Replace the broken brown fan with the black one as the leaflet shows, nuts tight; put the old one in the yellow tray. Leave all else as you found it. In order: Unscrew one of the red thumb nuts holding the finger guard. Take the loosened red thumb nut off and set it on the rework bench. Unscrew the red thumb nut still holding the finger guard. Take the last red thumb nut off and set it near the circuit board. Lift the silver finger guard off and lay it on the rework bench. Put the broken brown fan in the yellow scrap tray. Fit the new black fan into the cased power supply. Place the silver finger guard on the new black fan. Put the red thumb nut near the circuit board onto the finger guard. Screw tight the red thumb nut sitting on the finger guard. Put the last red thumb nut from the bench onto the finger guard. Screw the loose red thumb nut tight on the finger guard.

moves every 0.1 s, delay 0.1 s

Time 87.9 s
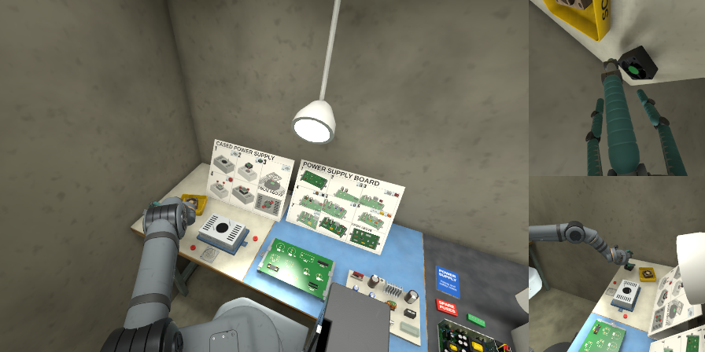C542 R381707418435558548547581465088e438623340

R499516500500499500500
R499520501
R499518501500499500478
R500512500
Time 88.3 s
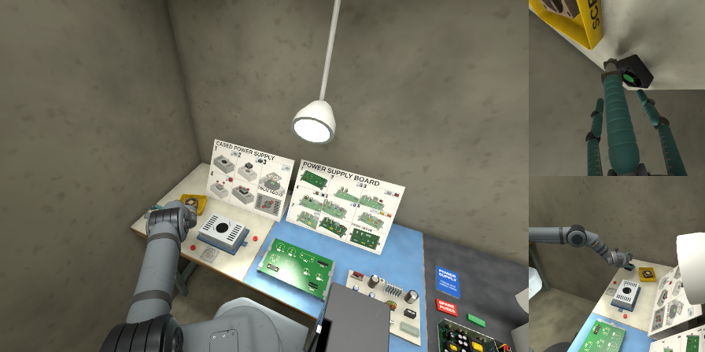C542 R381714418434558547547581466088e438628341

R500506499
hold
hold
hold
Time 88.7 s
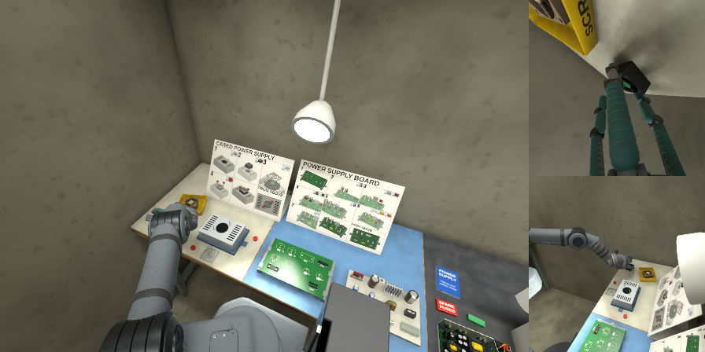C542 R381716418434558547547581466070e438631342

R500497500
R500492500
R500483500500500500506
R501475499
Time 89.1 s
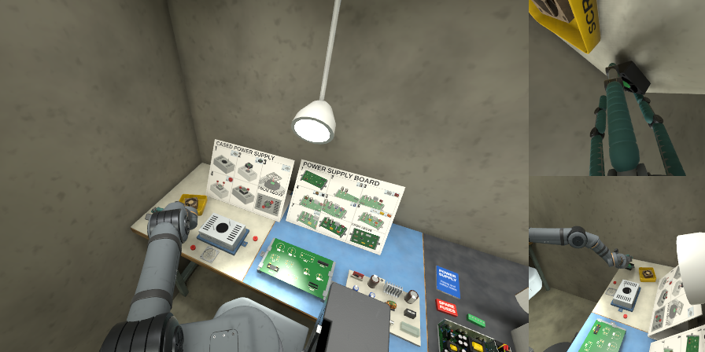C542 R381714418434558547547581466070e438630341

R503468499
R507464499
R515466497500499499500
R524472495500498499500
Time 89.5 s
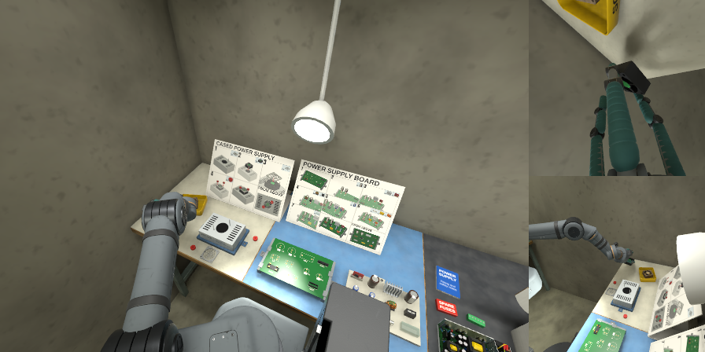C542 R385698417434559547548581466070e440615339

R535480494500497500500
R543487492499496501500
R549492491499496501500
R552495491499496500500
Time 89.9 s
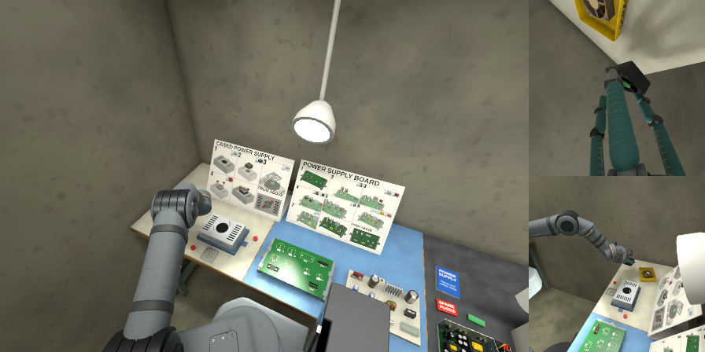C542 R399691414433559545549581468070e448608338

R553496490500495500500
R553497490500495500500
R554497490499496500500
R554496490499496500500
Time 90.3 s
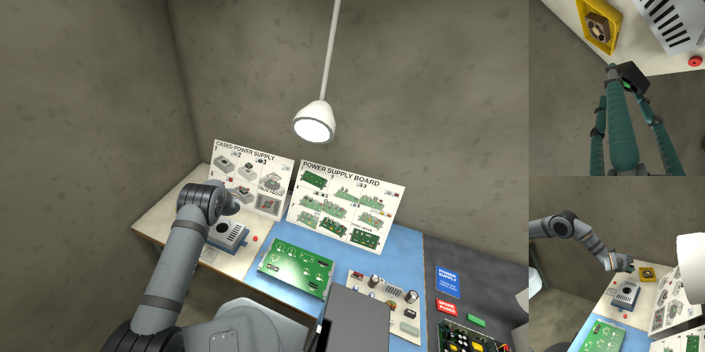C542 R425689409430559541551581471070e467603339

R552497490500496500500
R549498491500496500500
R542501492500496500500
R535504494499497501500
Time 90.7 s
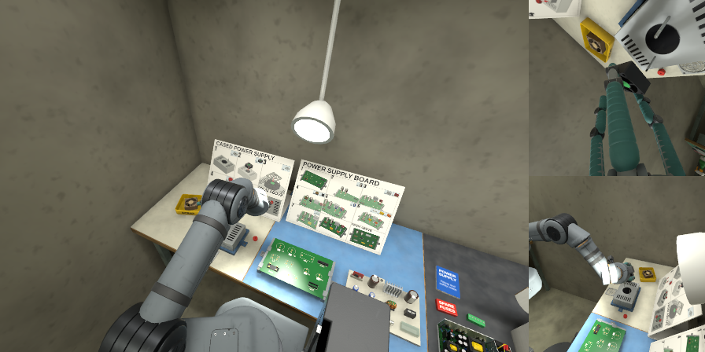C542 R443688406428559537553581474070e478603340

R524506496
R514506497500499500500
R506505498
R502503500
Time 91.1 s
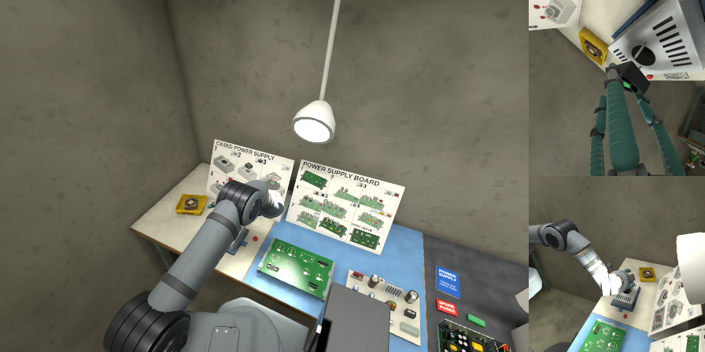C542 R452691404427558535553581475070e485605341

hold
hold
hold
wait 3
R500501501499500500500
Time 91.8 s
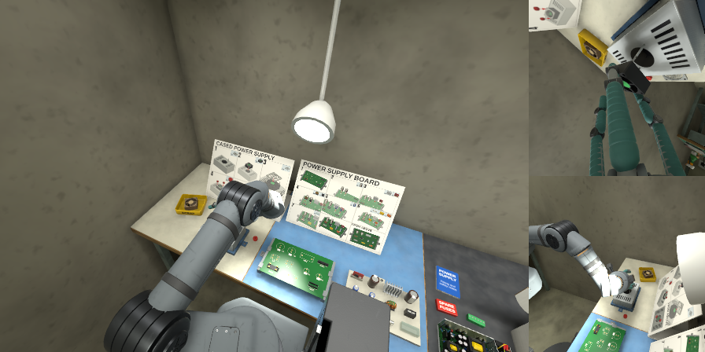C542 R452691404427559535553581475070e486606342

R500503501
R500504501
R500504500
R500504500
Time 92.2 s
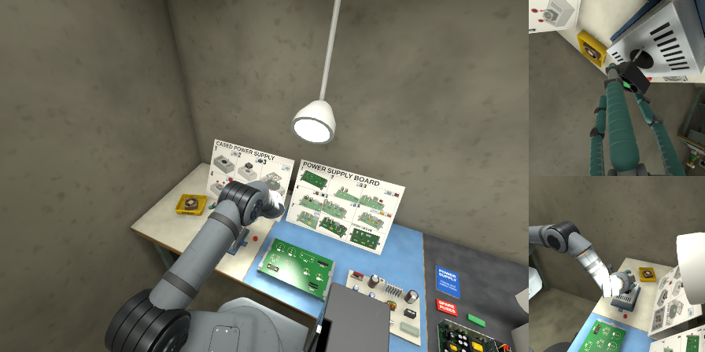C542 R452693404427559535553581474070e486607342

R500504500
R500503500
R500502500
hold
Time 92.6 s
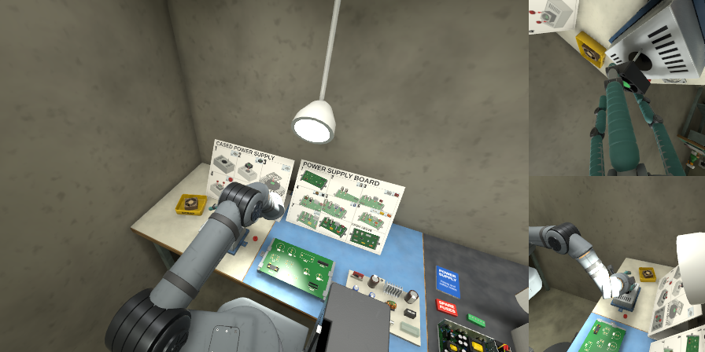C542 R452694404427559535553581474070e486608343

hold
hold
R500503500
R500508500
R500513500
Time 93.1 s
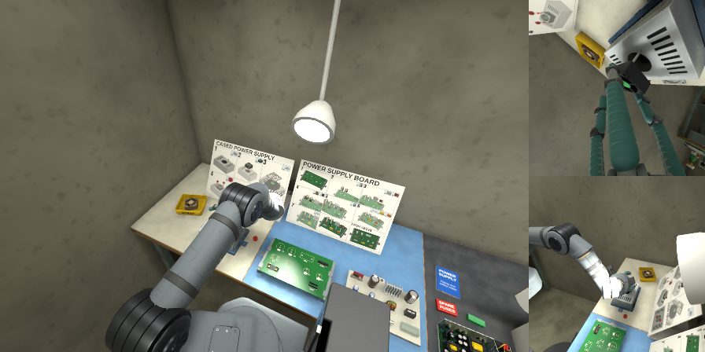C542 R452696405427559535553581474070e486610343

R501515500
R501513500
R500510500
R500507500
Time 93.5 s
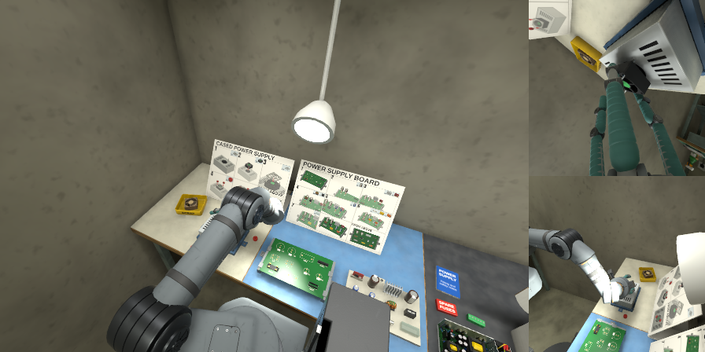C542 R453701404427559535553581474070e487613344

R500504500
hold
hold
R500501500500500500510
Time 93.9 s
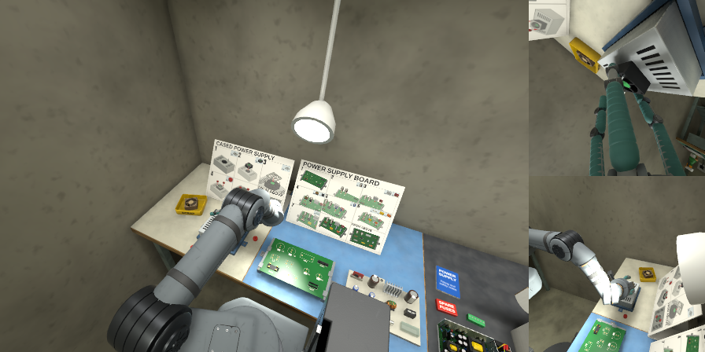C542 R452702405427559535553581474070e487615345

R500501500500500500506
hold
hold
R500497500
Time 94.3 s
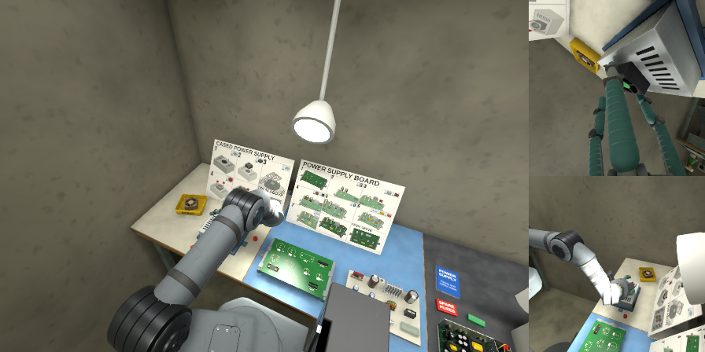C542 R453702404427558535553581474076e487615345

R500494500
R500487499
R500479499
R499475497498501498500
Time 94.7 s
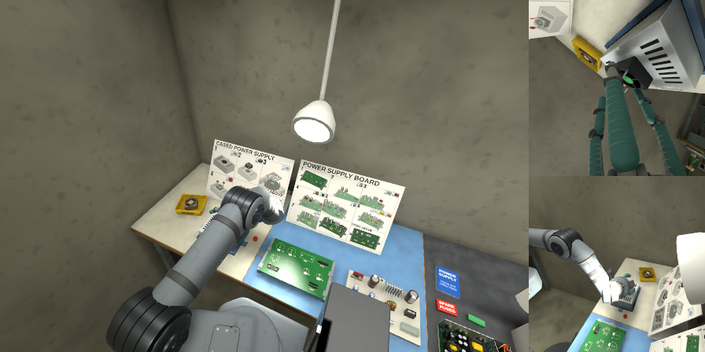C542 R453697404427559535553581474076e486610343

R497475494495502496500
R495481488491504492520
R493491482487506488500
R490500477484507485500
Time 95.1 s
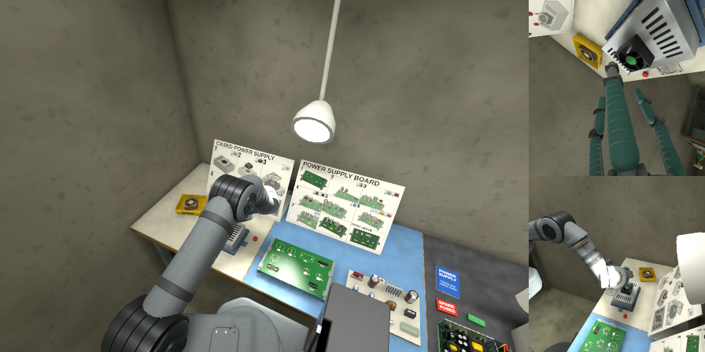C542 R451689401434568533558573464077e482599340

R489506475483508483500
R490508474483510482500
R490508473483511481500
R491508473484512480500
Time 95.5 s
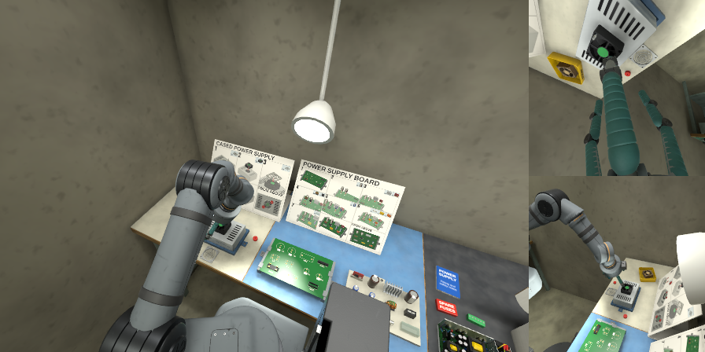C542 R446692388461590519566541437096e465582335

R491508474485512480500
R491510475487511481500e463491503
R493514478489510482500e467502503
R495522483492508485500e473511508
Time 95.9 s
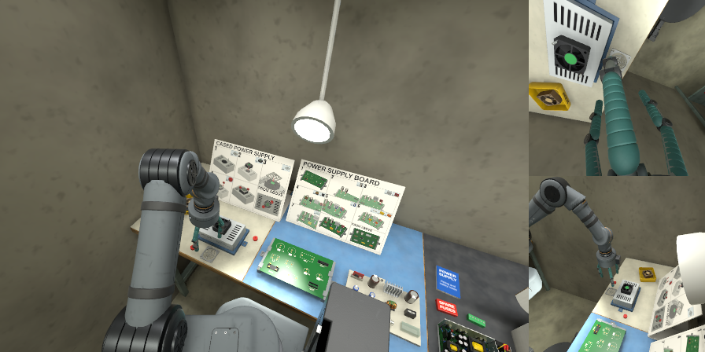C542 R443695378486599506562513423096e454577335

R496532489495505490500
R498538494497503494500
R499536498
R500528499
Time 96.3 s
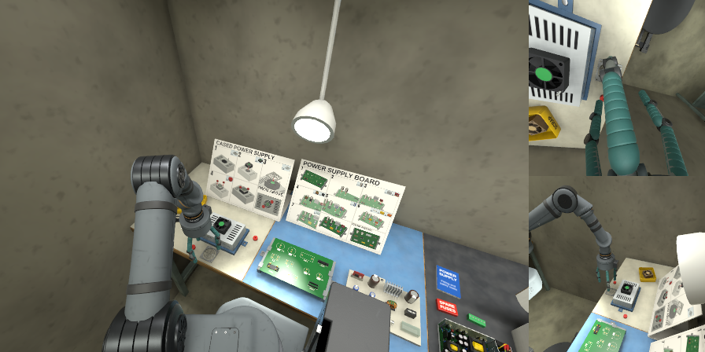C542 R442708374500600499557499418096e445584340

R500518500
R500510500
hold
hold
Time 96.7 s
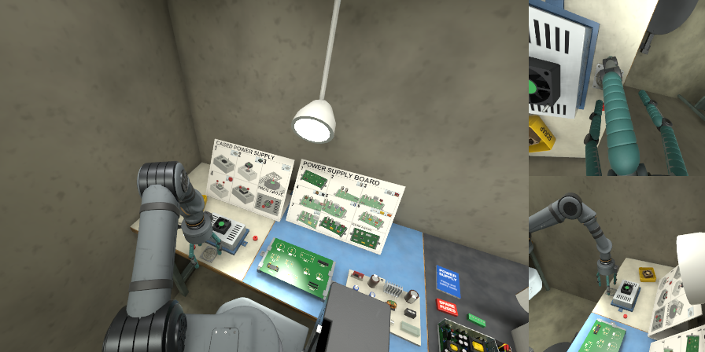C542 R442715374500600500557500418096e444591343

hold
hold
hold
R499505500
R499510499500501500500
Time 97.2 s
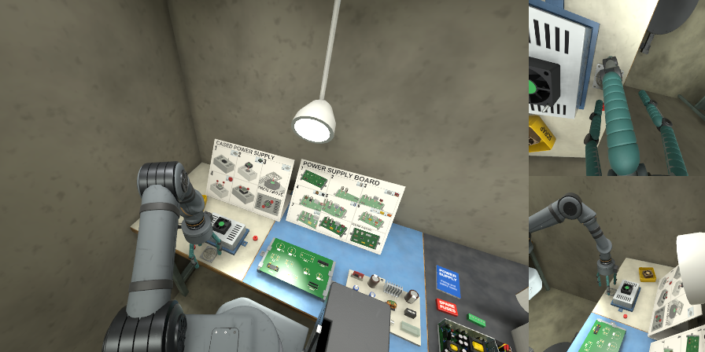C542 R441716374500600500557500418096e444592344

R499513500
R499512501501501500470
R500508500
R500504499
